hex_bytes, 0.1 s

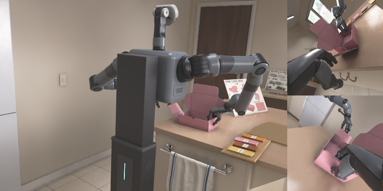R 471 511 1590, -13 98 13, -77 -18 62, 6, tips 18 38 122, 25 60 123, 6 60 123, -14 43 56. L 166 463 1802, 23 96 18, -97 21 10, 54, tips 17 -12 123, 27 -81 125, 6 -82 125, -13 -40 66. Base. Camera 557, 1 22 98, 100 -5 0

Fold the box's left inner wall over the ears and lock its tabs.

800800800800800800FFF8008008008008008008008008008008008008097F480581280680A706800800800800800800800800800800800800800800800
